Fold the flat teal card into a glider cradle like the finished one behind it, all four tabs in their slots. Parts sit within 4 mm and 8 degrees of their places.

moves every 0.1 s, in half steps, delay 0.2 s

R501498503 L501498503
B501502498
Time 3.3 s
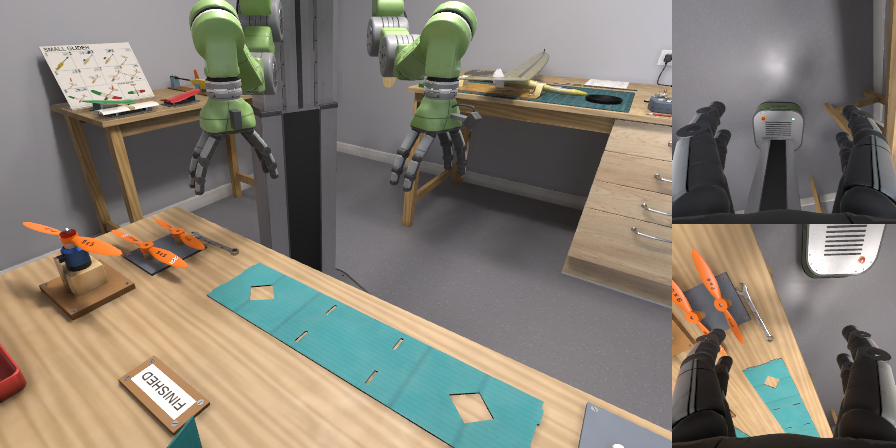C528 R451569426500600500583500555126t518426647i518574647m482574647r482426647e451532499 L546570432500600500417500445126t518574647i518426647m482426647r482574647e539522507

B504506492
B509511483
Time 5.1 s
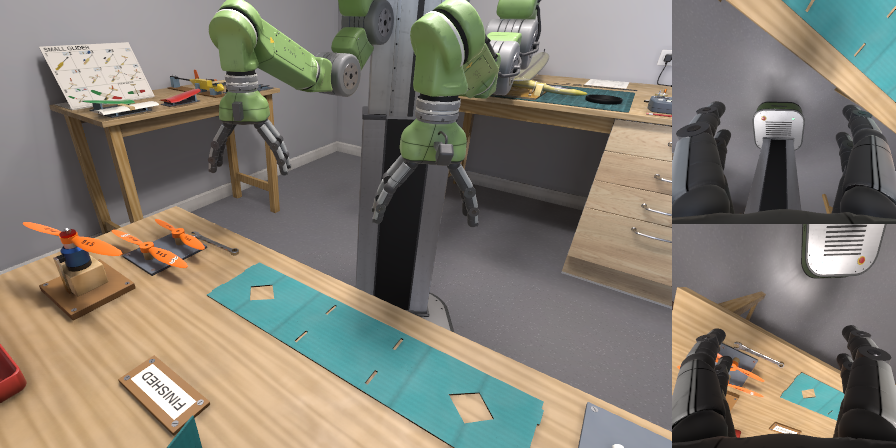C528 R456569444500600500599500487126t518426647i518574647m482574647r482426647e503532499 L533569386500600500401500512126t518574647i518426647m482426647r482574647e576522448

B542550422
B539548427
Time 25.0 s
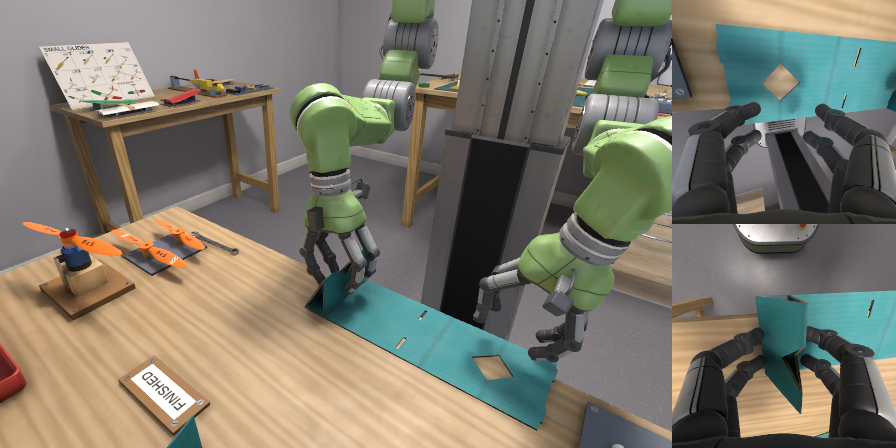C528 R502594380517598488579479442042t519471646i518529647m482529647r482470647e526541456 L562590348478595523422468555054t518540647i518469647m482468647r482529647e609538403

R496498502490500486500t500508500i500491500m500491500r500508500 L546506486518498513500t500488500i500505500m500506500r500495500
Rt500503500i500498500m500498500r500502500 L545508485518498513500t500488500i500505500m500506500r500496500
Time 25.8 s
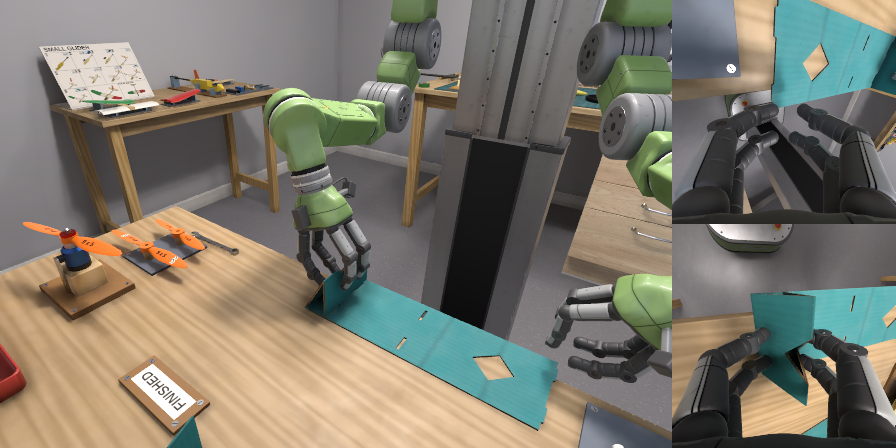C528 R502593379527594480576466444029t519477647i518523647m482523647r482477647e524542458 L578595343461581543429444543019t518520646i518485645m482485646r482515645e614535392

R501504503t500513495i500480492m500480492r500520493 L493526507t500499500i500496501m500496501r500504501
R501504503t500511496i500481493 L490524508t500498500
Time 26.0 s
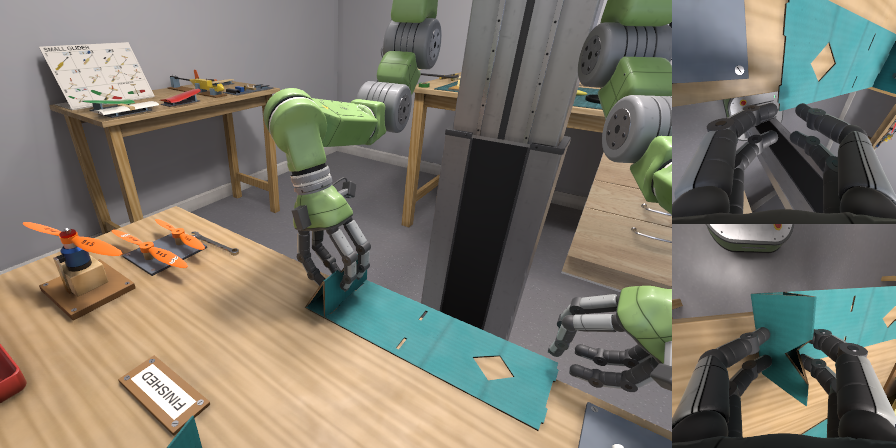C528 R501594379527594480576466444027t519479646i518522646m482522646r482477646e524542458 L578598343460581544430443542022t518521647i518483646m482483646r482517646e614536391

R502508501504500505500r500520493 L488520511
R504512500510500511500r500518494 L485514512m500499500
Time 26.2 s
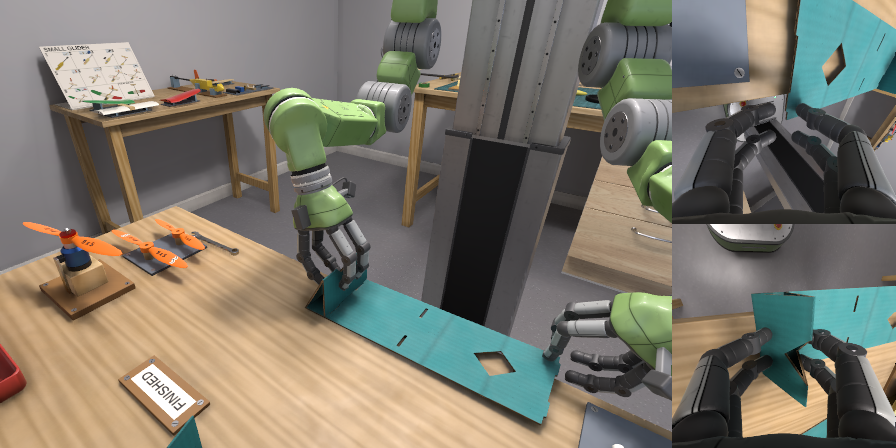C528 R501593380527594480576467444024t519480645i518520645m482520646r482478646e524542458 L577600344460581543430443542022t518519646i518482646m482482647r482518646e614538392

R504514500512500515500t500509497r500519493 L482506514
R502516501512500515500 L482502514
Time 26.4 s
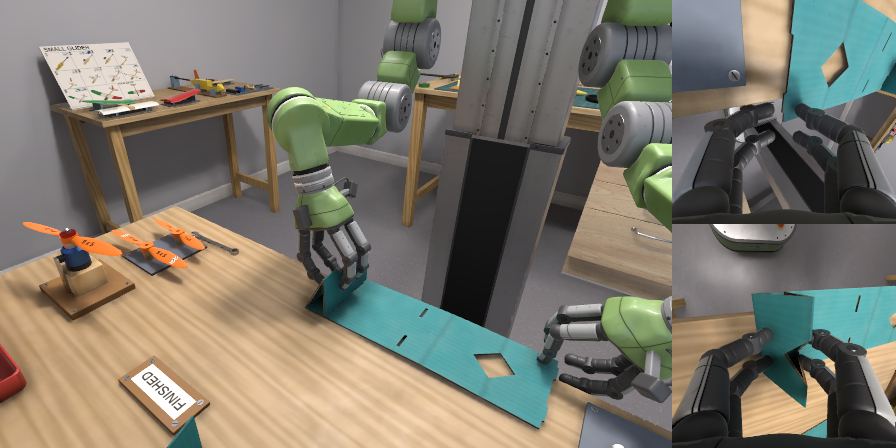C528 R502594379523596483577471443024t519481645i518520645m482520646r482478646e525542457 L576602345460581543429443542022t518519646i518481646m482481647r482519646e614539393

R501518503510500514500 L483500515
R501518503510500511500 L484498511
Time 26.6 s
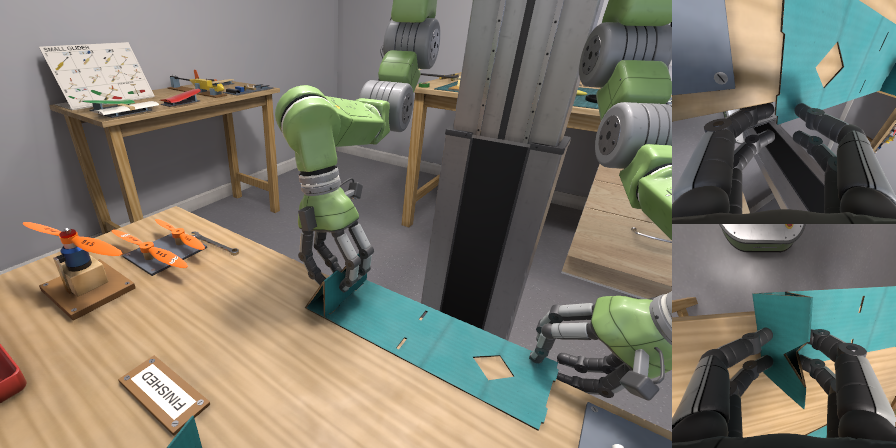C528 R502594379517598487578478442023t519481645i518519645m482519645r482479646e526541456 L574602346460581543429443542022t518519646i518481646m482481647r482519647e613539394

R500518504507500507500i500485495m500484495 L489498507
hold
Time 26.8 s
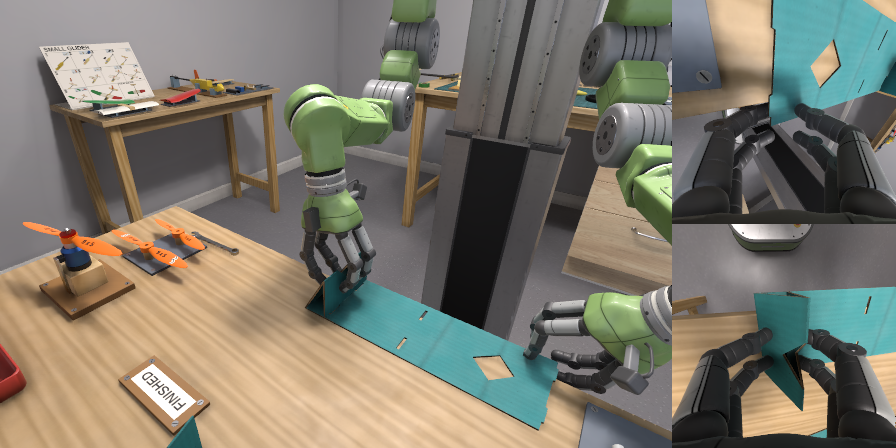C528 R502594379513599489579484442022t519481645i518519644m482519644r482479645e526541455 L572602347460581543429443542022t518519646i518481646m482481647r482519647e613539395

Rr500517494
hold
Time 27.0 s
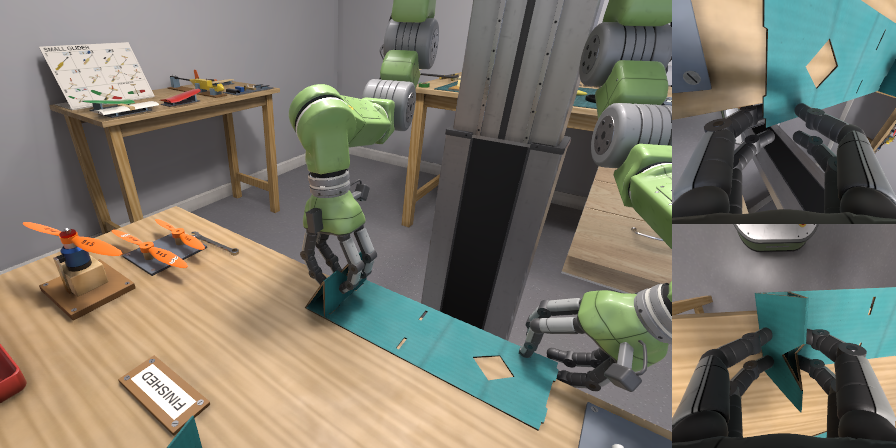C528 R502594379511599491580485441022t519481645i518519644m482519644r482479645e526541454 L572602348460581543429443542022t518519646i518481646m482481647r482519647e613540395

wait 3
L494500501
L493500500
hold
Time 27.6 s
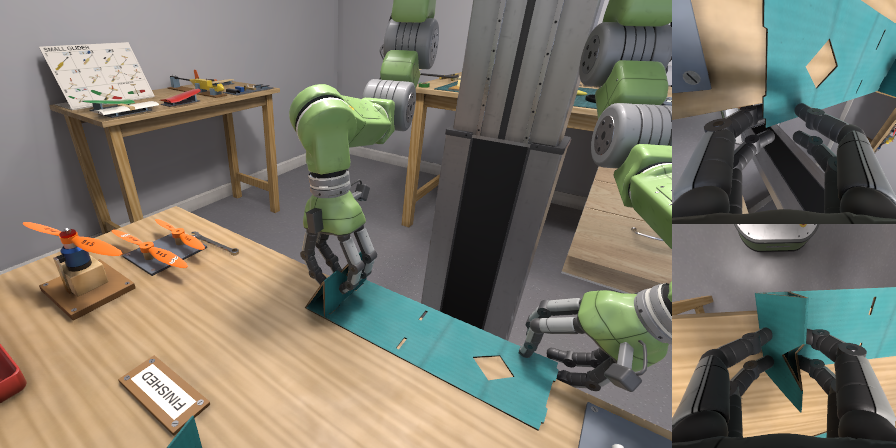C528 R502594379511599491580485441022t519481645i518519644m482519644r482479645e526541454 L572602348460581543429443542022t518519646i518481646m482481647r482519647e613540395

hold
L496486502493502493500
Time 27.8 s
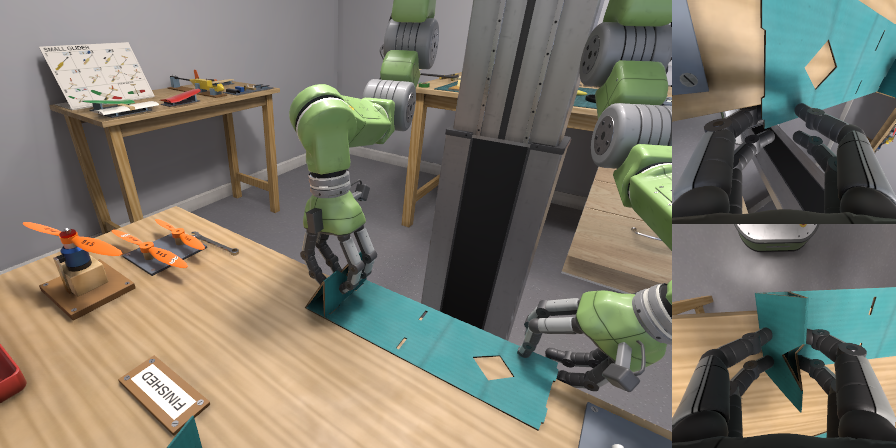C528 R502594379511599491580485441022t519481645i518519644m482519644r482479645e526541454 L571602348460581543429443542022t518519646i518481646m482481647r482519647e613540395

L494474506485502486500
L493466507479502480500
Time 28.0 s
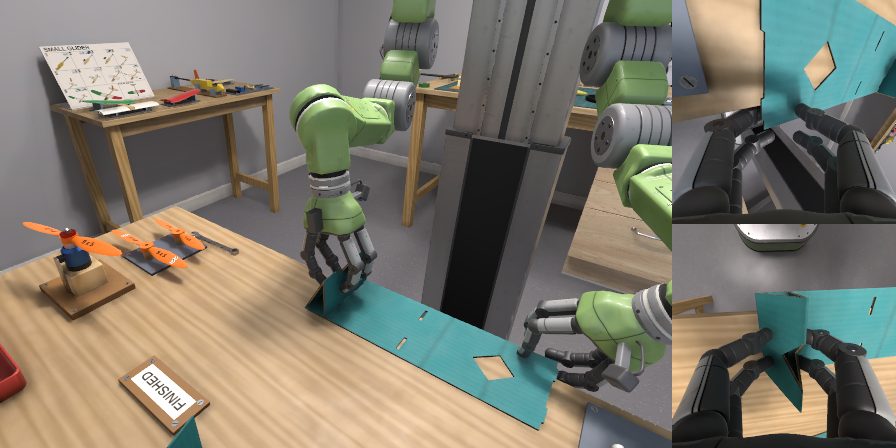C528 R502594379511599491580485441022t519481645i518519644m482519644r482479645e526541454 L571602348461581543429443542022t518519646i518481646m482481647r482519647e612540396

L492470509475504475500
L490474508473504471500
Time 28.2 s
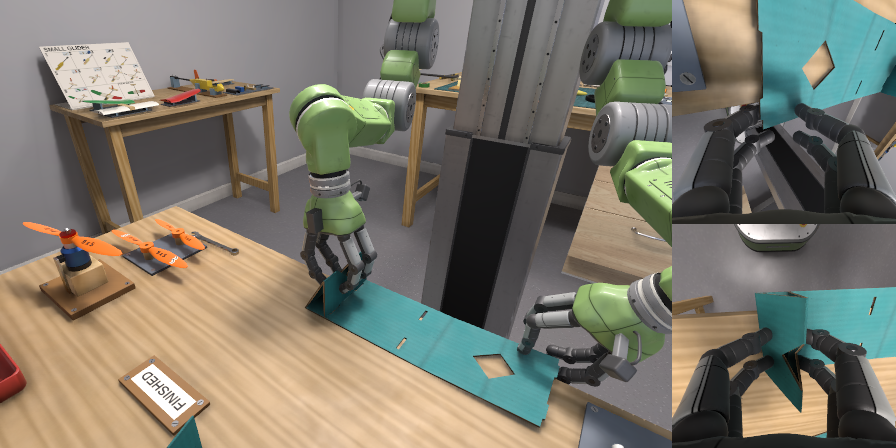C528 R502594379511599491580485441022t519481645i518519644m482519644r482480645e526541454 L571599348466586538426451546022t518519646i518481647m482481647r482519647e612539400

L487480509473504471500
L487486509475504472500i500501500
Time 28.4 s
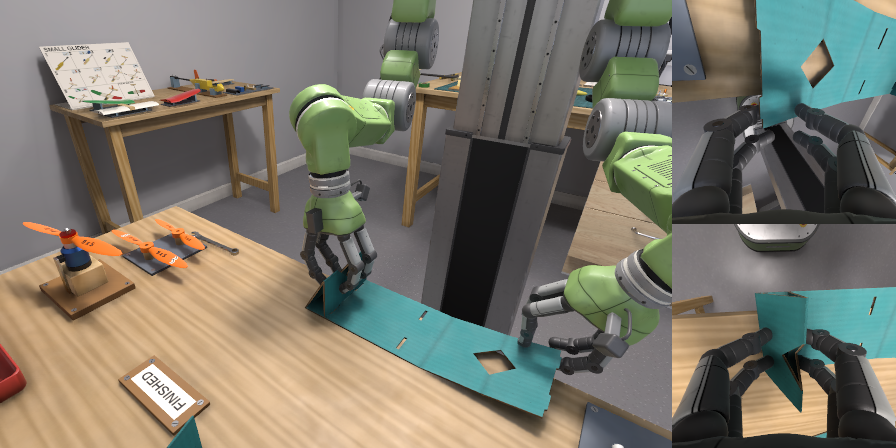C528 R502594379511599491580485441022t519481645i518519644m482519644r482480645e526541454 L571596349475592529423463552023t518519646i518480647m482481647r482519646e611539404

L489488510472504473500
L486490510472502473500i500502500
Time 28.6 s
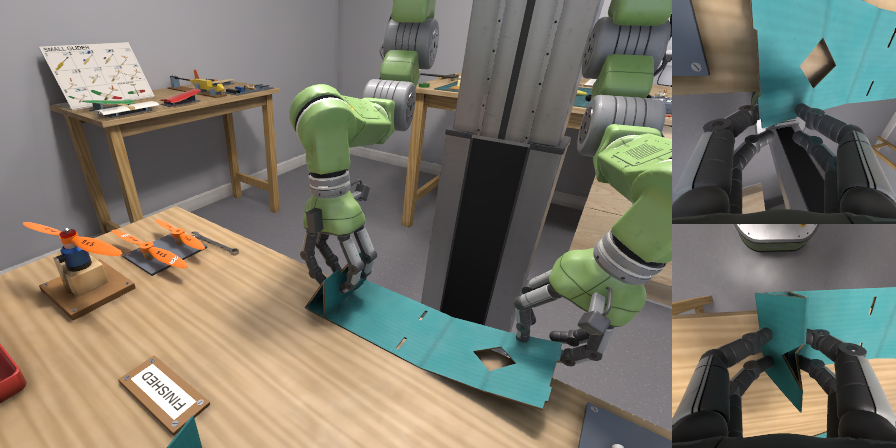C528 R502594379511599491580485441022t519481645i518519644m482519644r482480645e526541454 L570594349485597520421476556023t518519646i518480647m482481647r482519646e611538407

L485492512472502473500i500503500
L484496514472502473500i500504499
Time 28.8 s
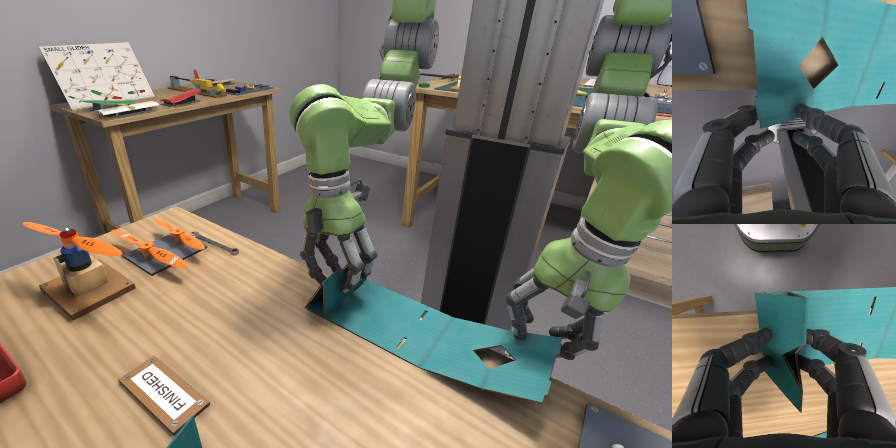C528 R502594379511599491580485441022t519481645i518519644m482519644r482480645e526541454 L569593350495599510420490558024t518519646i518479647m482481647r482519646e611539410

L484496514472500473500i500506499
L483498513473500471500i500507498
